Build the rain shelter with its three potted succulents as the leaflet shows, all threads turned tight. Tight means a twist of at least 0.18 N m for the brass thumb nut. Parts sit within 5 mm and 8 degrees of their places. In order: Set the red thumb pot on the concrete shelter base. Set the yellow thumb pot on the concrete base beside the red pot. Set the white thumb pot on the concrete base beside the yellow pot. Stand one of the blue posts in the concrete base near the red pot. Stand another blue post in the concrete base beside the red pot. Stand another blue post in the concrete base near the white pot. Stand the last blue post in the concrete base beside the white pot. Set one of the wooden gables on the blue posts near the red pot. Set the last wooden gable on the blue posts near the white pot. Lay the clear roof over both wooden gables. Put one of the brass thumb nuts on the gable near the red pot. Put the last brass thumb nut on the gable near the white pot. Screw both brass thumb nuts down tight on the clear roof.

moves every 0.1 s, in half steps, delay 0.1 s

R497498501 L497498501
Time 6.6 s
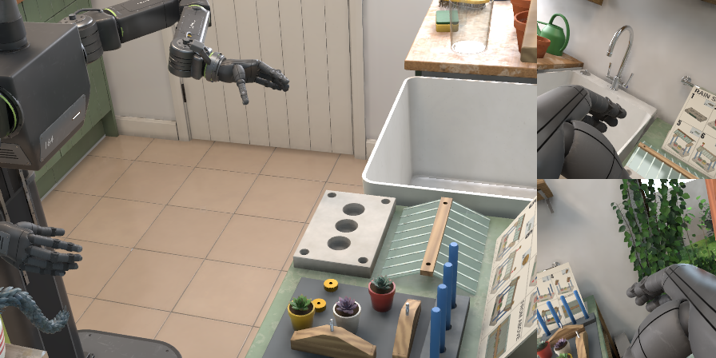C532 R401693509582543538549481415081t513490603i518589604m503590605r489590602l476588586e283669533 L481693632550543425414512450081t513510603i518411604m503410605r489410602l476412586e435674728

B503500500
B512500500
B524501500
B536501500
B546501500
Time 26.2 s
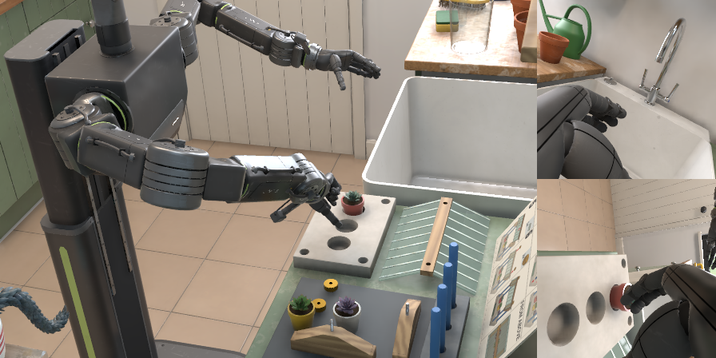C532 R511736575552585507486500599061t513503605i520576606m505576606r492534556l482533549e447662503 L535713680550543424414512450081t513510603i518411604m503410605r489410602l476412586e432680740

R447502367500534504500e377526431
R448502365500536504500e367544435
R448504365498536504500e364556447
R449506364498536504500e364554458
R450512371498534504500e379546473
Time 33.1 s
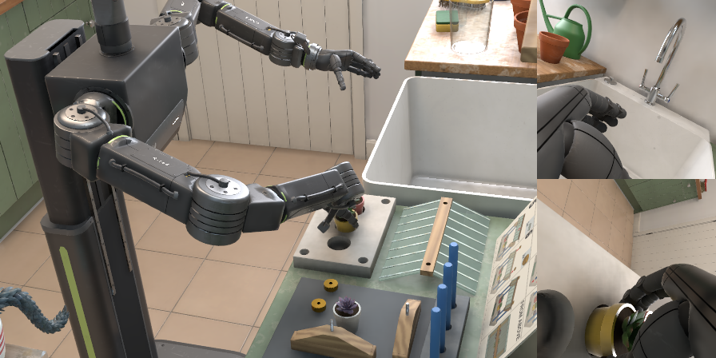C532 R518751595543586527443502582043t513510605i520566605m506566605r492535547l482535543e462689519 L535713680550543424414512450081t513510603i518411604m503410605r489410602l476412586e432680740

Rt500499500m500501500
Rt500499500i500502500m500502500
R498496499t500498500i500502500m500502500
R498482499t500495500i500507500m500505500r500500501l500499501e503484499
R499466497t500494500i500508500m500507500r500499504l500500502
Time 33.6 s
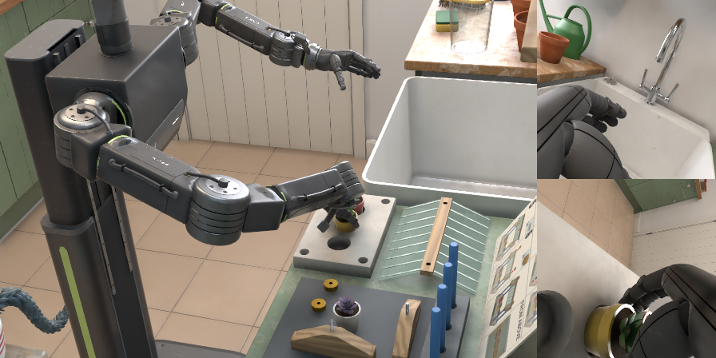C532 R518751594543586527443502582049t513507605i520569605m506569605r492535547l482535543e462689519 L535713680550543424414512450081t513510603i518411604m503410605r489410602l476412586e432680740

R498444495t500496500r500499503l500499503
R496432490r500499506
R494430467500504500500l501498504
R493440439500508500500e468464456
R489460407500514500500r500500502e454476444
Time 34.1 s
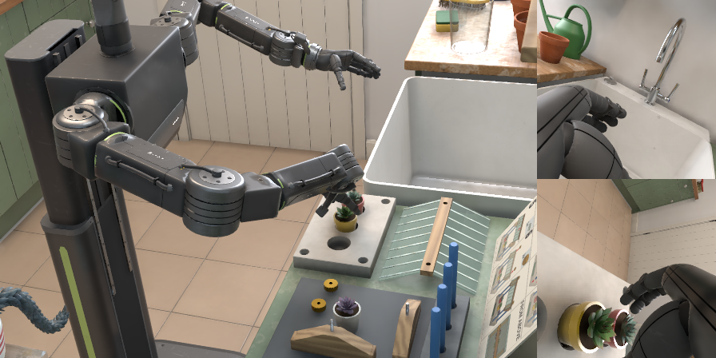C532 R518740592543586526444503583060t513503605i520576605m506576605r492534554l482533548e461683516 L535713680550543424414512450081t513510603i518411604m503410605r489410602l476412586e432680740

R488478384502516501500l500500502e440484436
R487492371501518503500e430494434
R485498364501518503500e431502441
R486500362499518502500e428500444
R485502364500518500500e431504452
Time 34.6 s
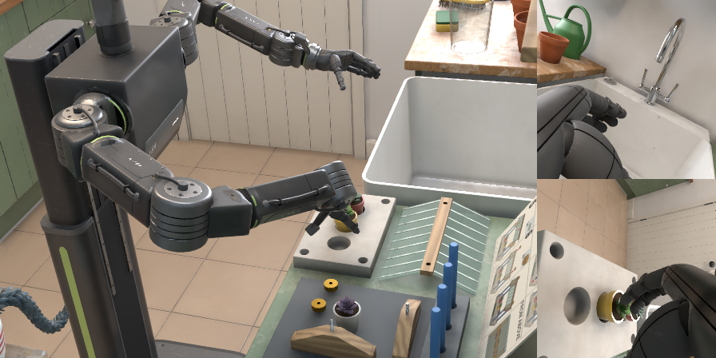C532 R516736569545586522454501589061t513503605i520576605m506576605r492534556l482533550e449680504 L535713680550543424414512450081t513510603i518411604m503410605r489410602l476412586e432680740

R485502364502518501500e435502458
R485500364502518501500
R486502362499518502500
R487502365499518502500
R488506374499518502500
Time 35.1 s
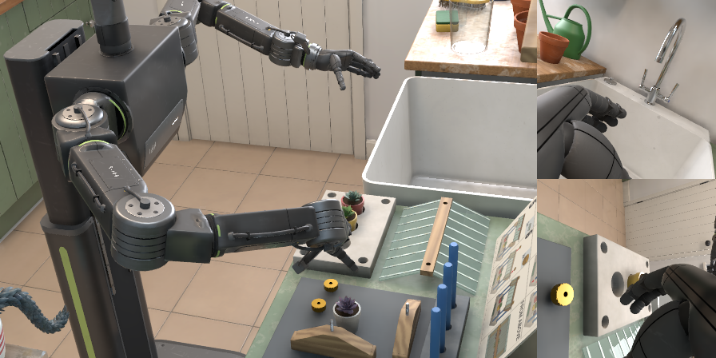C532 R514737541547586517465501594061t513503605i520576605m506576605r492534556l482533550e436680495 L535713680550543424414512450081t513510603i518411604m503410605r489410602l476412586e432680740

R489512387499516502500e467504486
R492518416500512500500e482506492
R494522448500508500500e493504497
R496518474
hold
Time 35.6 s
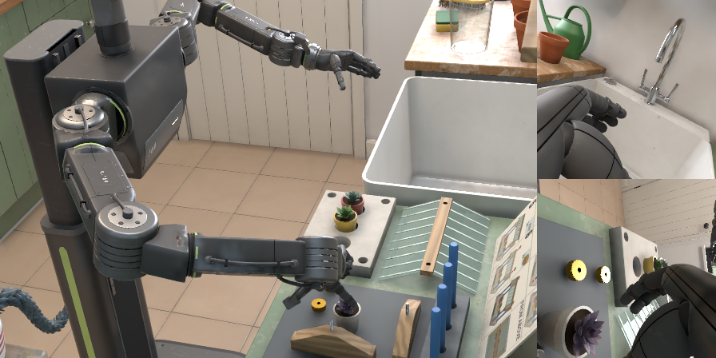C532 R513740523548587513473500596061t513503605i520576605m506576605r492534556l482533550e429682492 L535713680550543425414512450081t513510603i518411604m503410605r489410602l476412586e432680740

hold
hold
hold
R499510502
R499524502
R498544504
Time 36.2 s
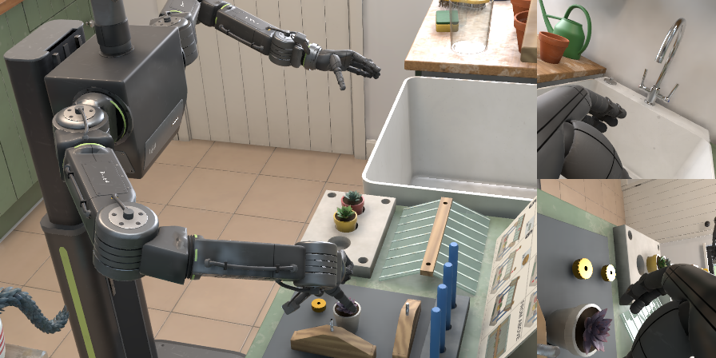C532 R513741522548587513474500597061t513503605i520576605m506576605r492534556l482533550e429682492 L535713680550543425414512450081t513510603i518411604m503410605r489410602l476412586e432680740

R499554502
R497552501
R497538501
R497522501
hold
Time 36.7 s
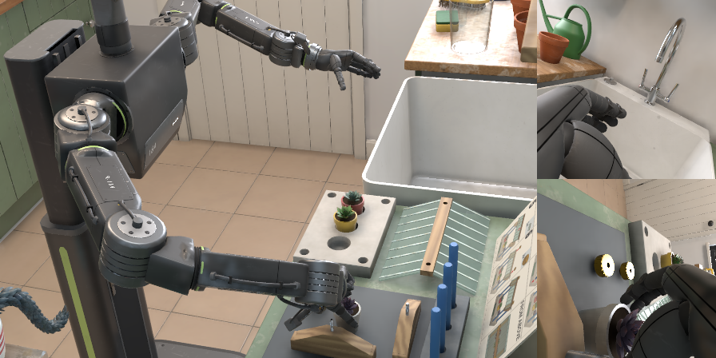C532 R513750522548587513474500597061t513503605i520576605m506576605r492534556l482533550e431687493 L535713680550543425414512450081t513510603i518411604m503410605r489410602l476412586e432680740

hold
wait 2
R498500499t500505500i500494500m500494500
R498502499t500510500i500489500m500489500
Rt500511500i500488500m500488500
Rt500510500i500495500m499500500
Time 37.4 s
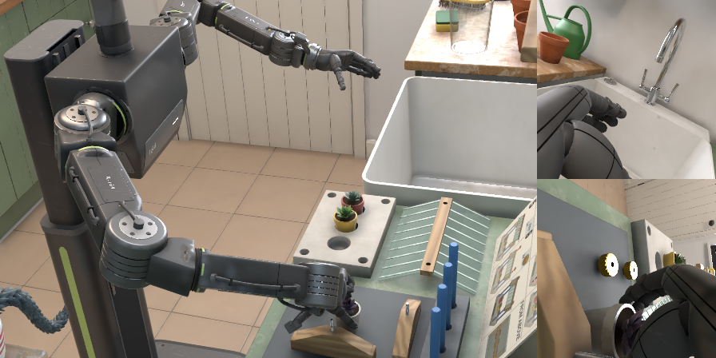C532 R513751522548587513474500597051t513507605i520570605m506570605r492534556l482533550e431687493 L535713680550543425414512450081t513510603i518411604m503410605r489410602l476412586e432680740

Rt500500499i499500500m500499500
R497498501t500506500i499498500m500496499r500500499l500500499
R498484504t501511499i499494499m500491498r500500497l500500498
R497470507t501515498i499492499m500491498l501500498
R499456523500498500500l501500498
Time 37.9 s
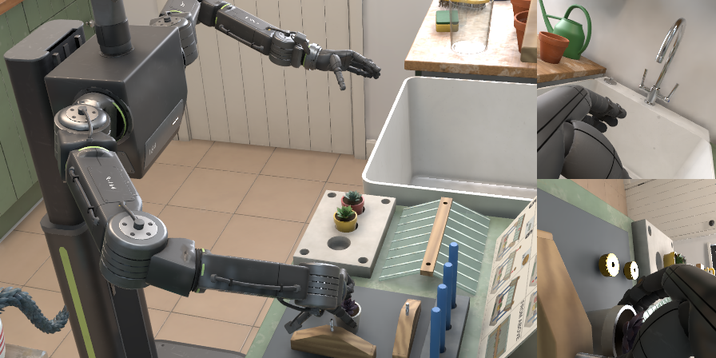C532 R513751522548587513474500597044t513510605i520566605m505567605r492534554l482533549e431687493 L535713680550543425414512450081t513510603i518411604m503410605r489410602l476412586e432680740

R498450547500494500500t500516498i500492499m500491498r500500498l501500498e505474498
R500454574500492500500r500500498l500500498e516472502
R500462593500488500500r500500498l500500498
R500472608500488500500
R500478619500486500500i499493499r500500498l500500498
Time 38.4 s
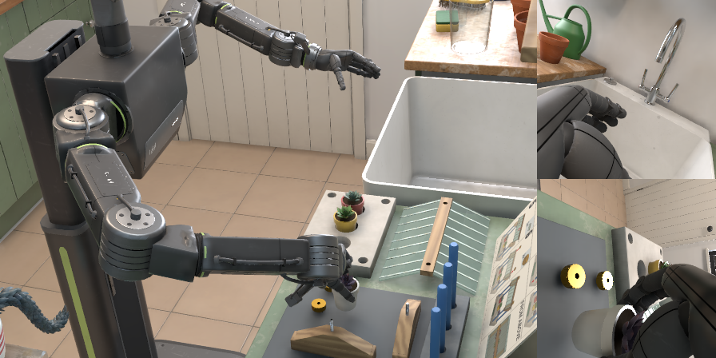C532 R513743532547587514471500596043t513510605i521565605m505567605r492534551l483533546e432683493 L535713680550543425414512450081t513510603i518411604m503410605r489410602l476412586e432680740

R499484626500484500500
R499486632502484501500e553494529
R498490634503484499500r499501498l500501499e561494536
R498492634503484499500e562490539
R499498627501484498500
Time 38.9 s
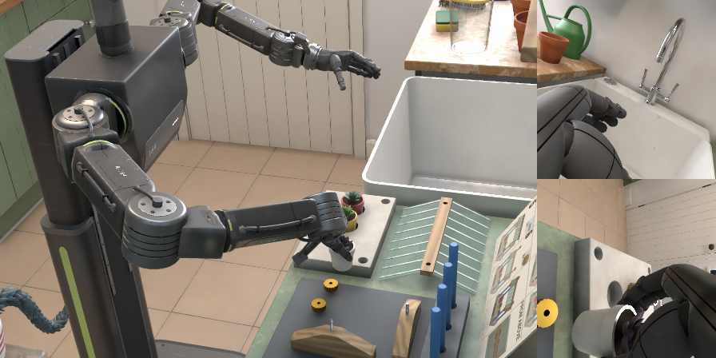C532 R513740557545587519461500592043t513510605i521565605m505567605r492534549l482533544e441681498 L535713680550543425414512450081t513510603i518411604m503410605r489410602l476412586e432680740

R498504614500486500500
R499510586500490500500
R496514557
R497512529
hold
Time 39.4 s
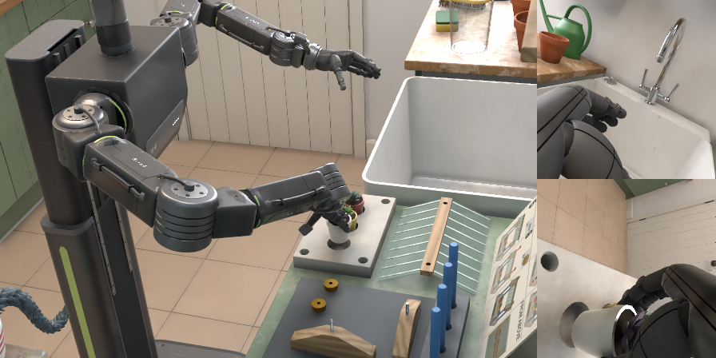C532 R513741578544587522453501588043t513510605i521565605m505567605r491535548l482534544e451682506 L535713680550543424414512450081t513510603i518411604m503410605r489410602l476412586e432680740

hold
hold
hold
R496508500499498497500
R496516500
R494526500
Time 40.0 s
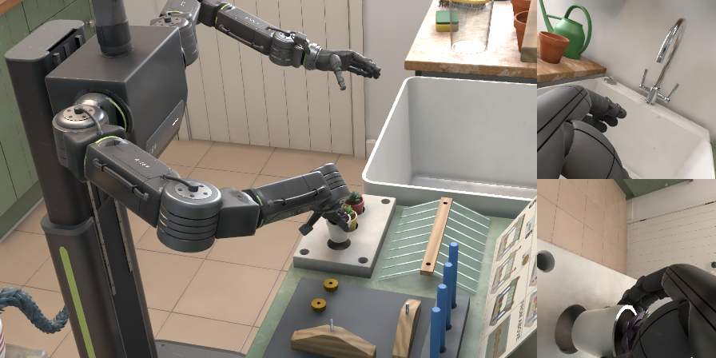C532 R513743580544587523453501588043t513510605i521565605m505567605r491535548l482534544e452682506 L535713680550543424414512450081t513510603i518411604m503410605r489410602l476412586e432680740

R496530500499500497500
R496532498
R498532499e504512506
R496528498
R496522498
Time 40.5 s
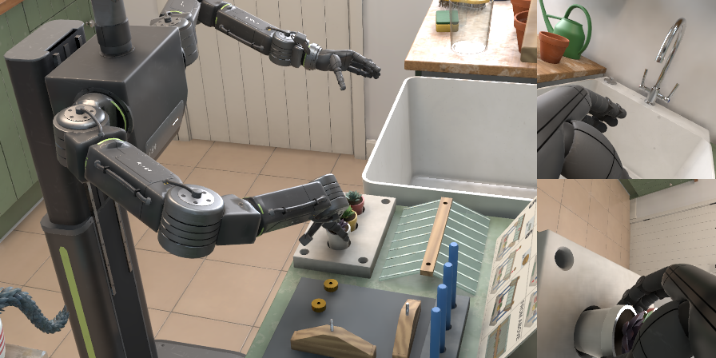C532 R513749580545586522452502588043t513510605i521565605m505567605r491535548l482534544e452686507 L535713680550543424414512450081t513510603i518411604m503410605r489410602l476412586e432680740

R496514498
hold
hold
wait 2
R498498499t500508499i499496499m500496499
R498496499t501500500i500500501m500499500
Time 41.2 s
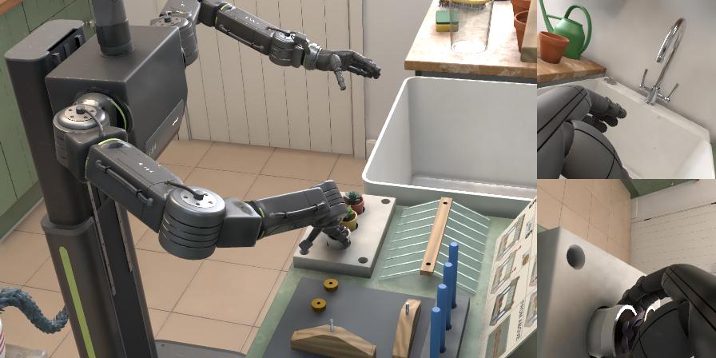C532 R513752580545586522453502588043t513510605i521565605m505567605r491535548l482534544e453687507 L535713680550543424414512450081t513510603i518411604m503410605r489410602l476412586e432680740

Rt500499500i500501500m500501500
Rt500499500i500502500m500502500
Rt499499500i500502500m500503500
R498496499t499498500i500503500m500503500
R498482499t499493500i500509500m500507500r500500502l500500501
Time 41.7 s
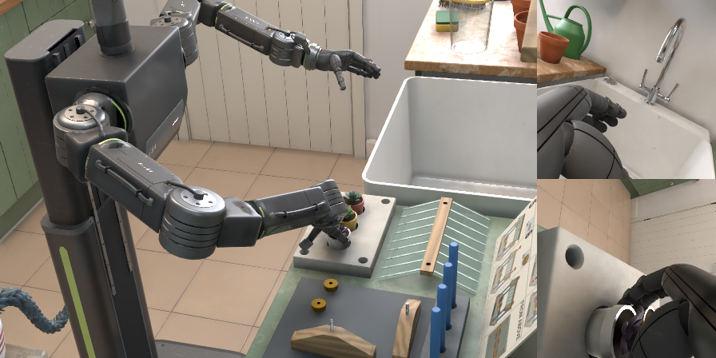C532 R513751580545586522453502588048t513508605i521567605m505569605r491535548l482534544e453687507 L535713680550543424414512450081t513510603i518411604m503410605r489410602l476412586e432680740

R498464499t500495500r500499505l500499504
R500444496500502500500t500497500i499505500
R505430489500504500500r500500502
R520428474500512500500r500500502l500500501e492458488
R535428458500520500500l500500501
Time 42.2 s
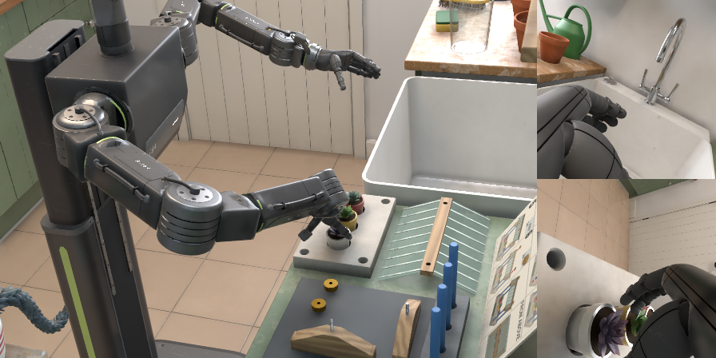C532 R513744580545586522453502588060t513503605i520575606m505576605r491534552l482533547e452683506 L535713680550543424414512450081t513510603i518411604m503410605r489410602l476412586e432680740

R553436442501530498500
R564442429501536498500r500500502l501500501
R573448418503540499500l501500501e494476493
R578452411503544499500l500500501e497478497
R582454407501546498500l500500501e504478502
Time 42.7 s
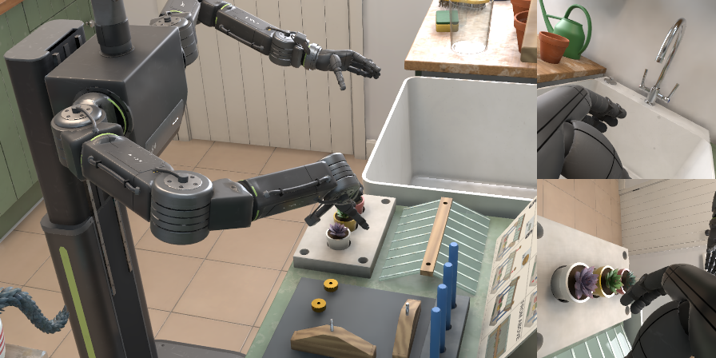C532 R524732569549586513471502596060t513502605i520575606m505576605r492534555l482533549e450676504 L535713680550543424414512450081t513510603i518411604m503410605r489410602l476412586e432680740

R586456404501548498500e508478508
R588456403501548498500
R588458403501550498500
R588458403499550497500
R586460404499550497500
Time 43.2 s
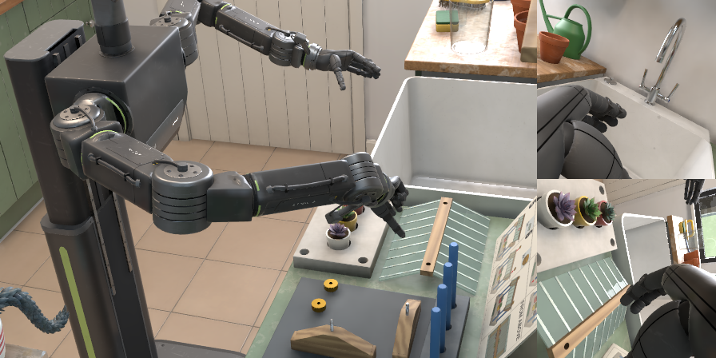C532 R542723550551586498503500600060t513502605i520575606m505576605r492534555l482533550e451673505 L535713680550543425414512450081t513510603i518411604m503410605r489410602l476412586e432680740

R584466409499546497500e537490537
R576474417501542498500e539492542
R558488435499532497500
R538500455499524497500
R519504475
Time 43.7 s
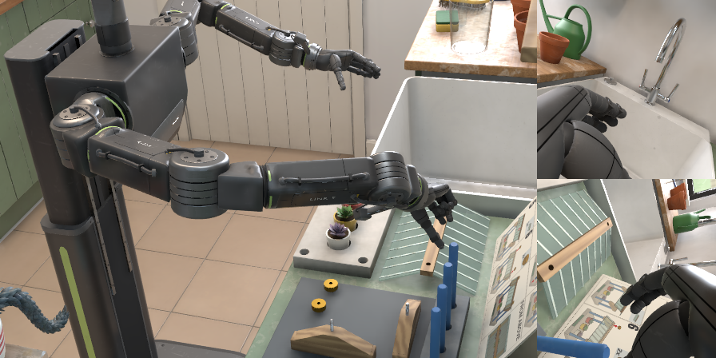C532 R558717532548586484532500595060t513502605i520575606m505576605r492534555l482533550e458671512 L535713680550543425414512450081t513510603i518411604m503410605r489410602l476412586e432680740

hold
hold
hold
hold
R498506499t500502500i500498500m500497500
R498512499t500508500i500493500m500492500
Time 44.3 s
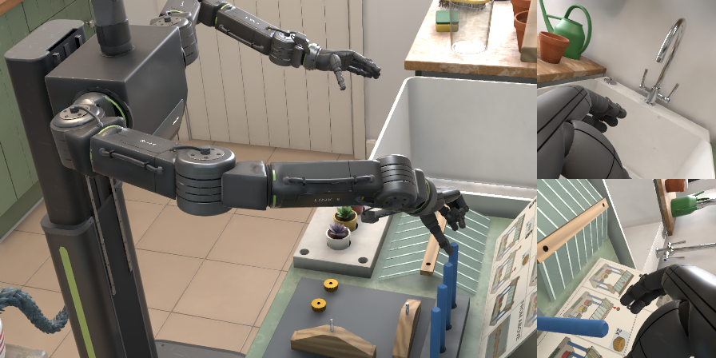C532 R561718529548586480538500593060t513503605i520575606m505576605r492534555l482533550e459671514 L535713680550543424414512450081t513510603i518411604m503410605r489410602l476412586e432680740

R498524499t500511500i500489500m500488500
R497534501t500511500i500489500m500488500
R496538500t500510500i500490500m500495500
R496536500t500505500i500494500m500495500
R496530498t500503500i500496500m500496500
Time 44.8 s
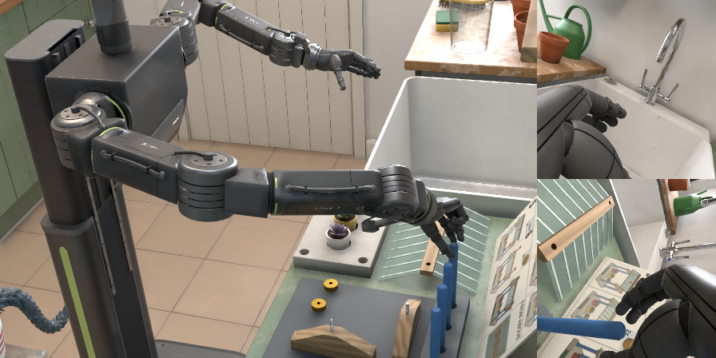C532 R561724529548586481538500593033t513516605i520561606m505562605r492534555l482533550e460674514 L535713680550543424414512450081t513510603i518411604m503410605r489410602l476412586e432680740

R496520498m500499500
Rt500506499i500496499m500497499r500500499l500500499
Rt500502500i500500499m500499500r500500501l500500501
Rt500501500i500501500r500500501
hold
hold
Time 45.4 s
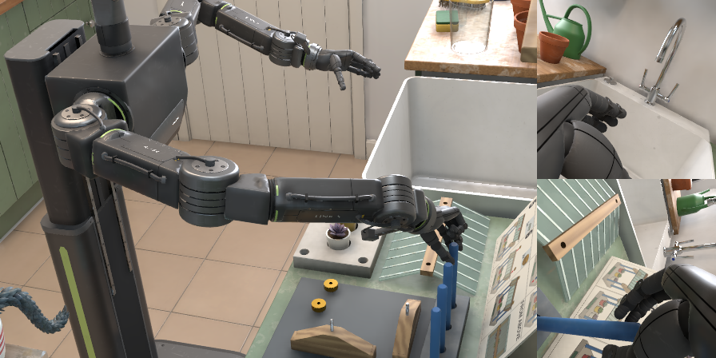C532 R561727529548586480538500593026t513520605i520558605m505559605r492534556l482533550e460677514 L535713680550543424414512450081t513510603i518411604m503410605r489410602l476412586e432680740

R498500499t500505500i500495500m500495500
R498502499
Rt500505500i500495500m500495500r500500499
Rt500505500i500495500m500495500
Rt500504500i500495500m500495500
Rt500505500i500495500m500494500
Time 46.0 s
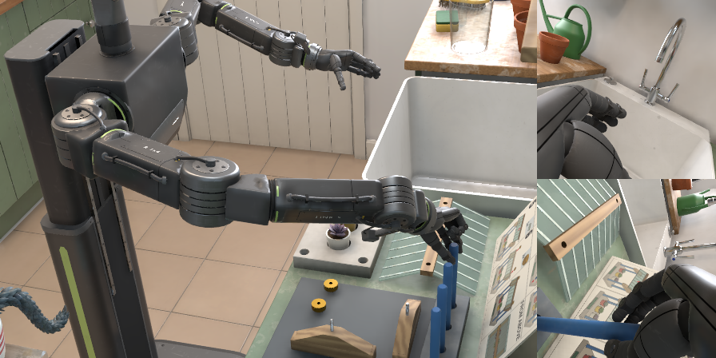C532 R561728529548586480538500593014t513526605i520553605m505552605r492534555l482533551e460677514 L535713680550543424414512450081t513510603i518411604m503410605r489410602l476412586e432680740

Rt500502499i500499499m500499499
Rt500507498i499497499m500498499l501500499
R496496498t501510497m500497498r500500497l501500498
R496492500t501509497i499496499
R496480500i500495498m500496498l501500498
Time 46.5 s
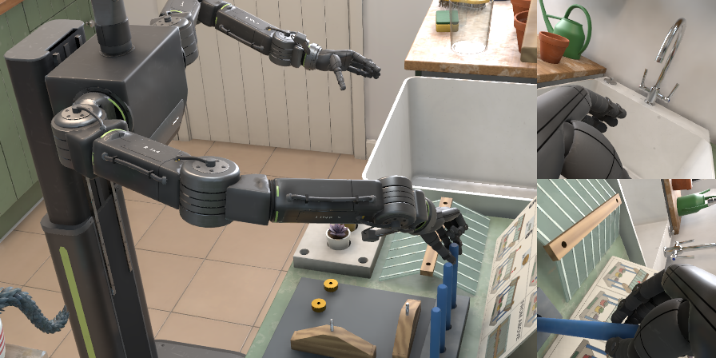C532 R561728529548586480538500593011t513527605i520551606m505550606r492534555l482533550e460677514 L535713680550543424414512450081t513510603i518411604m503410605r489410602l476412586e432680740

R496466500r500500498l500500498
R497448503r500500498l500500498
R496436509499498502500
R490430528499494502500i499496499r500500498l500500498e499458502
R485434552501490503500e498452504
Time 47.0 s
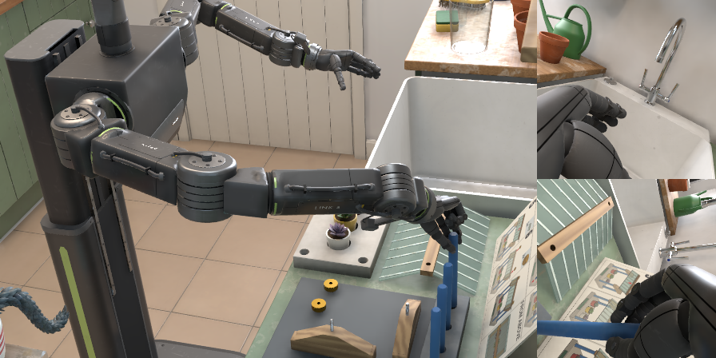C532 R561721529548586480538500593010t513527604i521550605m506550605r492533551l482533547e459673514 L535713680550543424414512450081t513510603i518411604m503410605r489410602l476412586e432680740

R478446578502484501500
R474462599501480503500
R470478618501478503500t501508498r500501499l500501499
R468492628501476503500
R467500636503474503500e518488525
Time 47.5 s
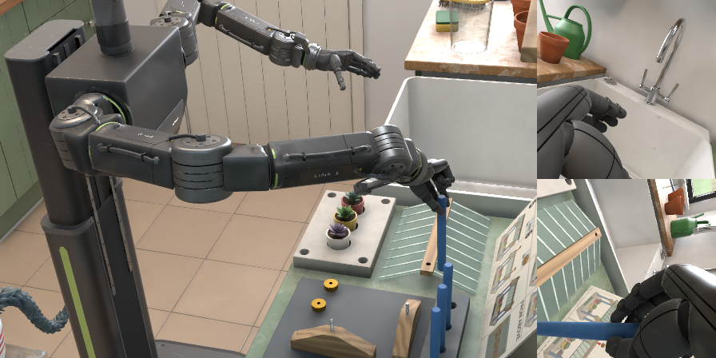C532 R557711545548586485528501596010t513527604i520551605m506550605r492534549l482533545e459666514 L535713680550543424414512450081t513510603i518411604m503410605r489410602l476412586e432680740

R465506639503472503500e520492530
R464506643503472503500r500501499l500501499e526494537
R464508643501472503500e528498542
R464506643501472503500e531496550
R465508641501472503500e533502555
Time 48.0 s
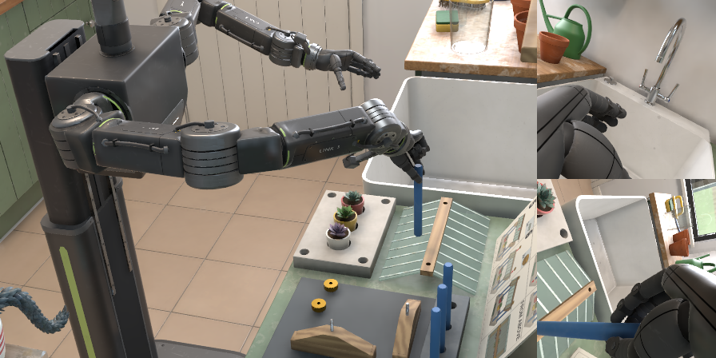C532 R551712573548587495510500599010t513527604i520551605m506550605r492535548l482535544e463663520 L535713680550543424414512450081t513510603i518411604m503410605r489410602l476412586e432680740

R467508642504472502500e536504563
R467512640504474502500
R468514634504474502500
R469518621501476503500
R474522593501482503500
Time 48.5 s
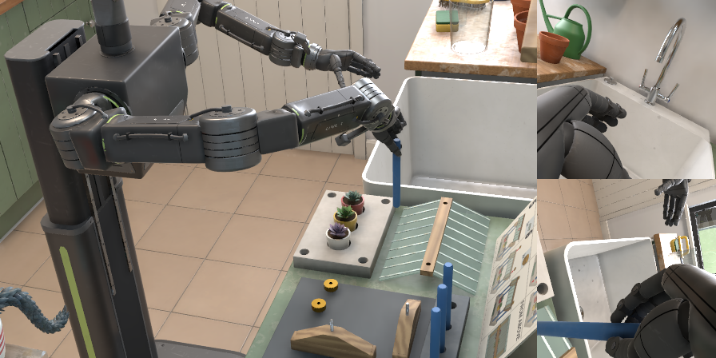C532 R545714601547588505492499600010t513527604i520551605m506550605r492535548l481535543e470664532 L535713680550543424414512450081t513510603i518411604m503410605r489410602l476412586e432680740

R483524562502488501500
R489516532
hold
hold
hold
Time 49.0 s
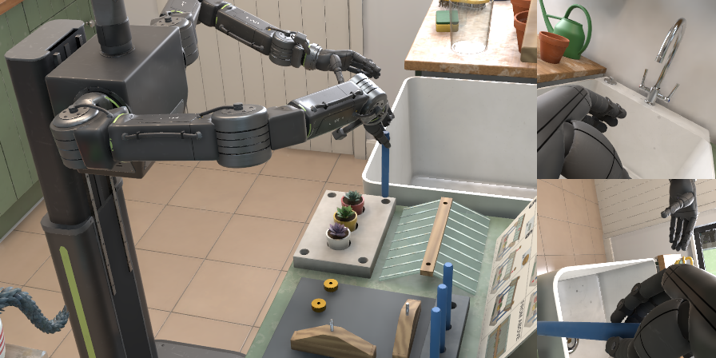C532 R542718615546589509483499599010t513527604i520551605m506550605r492535548l481535543e473667539 L535713680550543424414512450081t513510603i518411604m503410605r489410602l476412586e432680740

hold
R498500499
R498504499501500498500
R498506499502500494500
R496510498503500493500e500504496
R496512498e498506495
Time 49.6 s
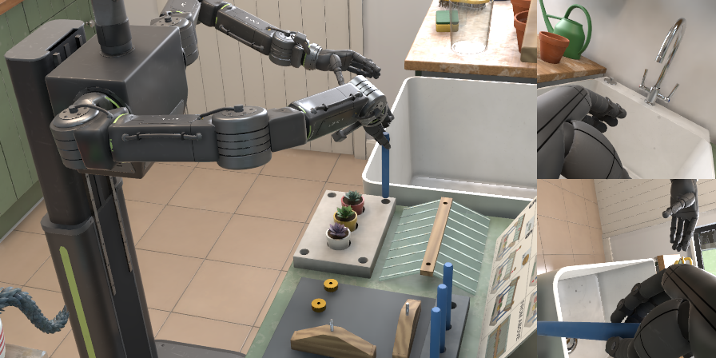C532 R542719615547588510483498599010t513527604i520551605m506550605r492535548l481535543e473668539 L535713680550543424414512450081t513510603i518411604m503410605r489410602l476412586e432680740

R496514498e500504500
R497514501503500499500
R497512501
R498512499
R496512498
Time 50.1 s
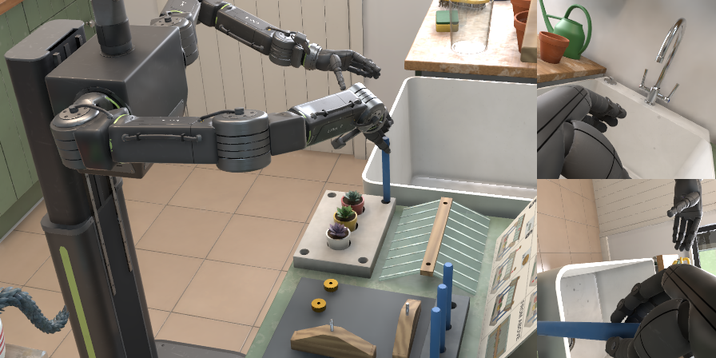C532 R542722615548587511483497598010t513527604i520550605m506550605r492535548l481535543e473669538 L535713680550543424414512450081t513510603i518411604m503410605r489410602l476412586e432680740

R497516497
R498498499t503508498
hold
R500490500
hold
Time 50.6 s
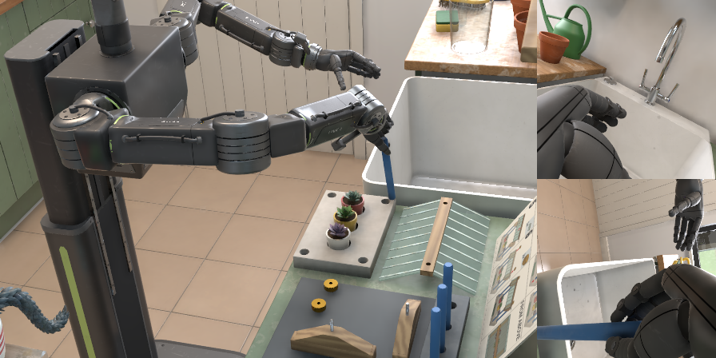C532 R542722615548587511483497598010t513528604i521551605m506549605r492535548l481535543e473670538 L535713680550543424414512450081t513510603i518411604m503410605r489410602l476412586e432680740

Ri498494498
hold
R496494498
R496484498
R496476498
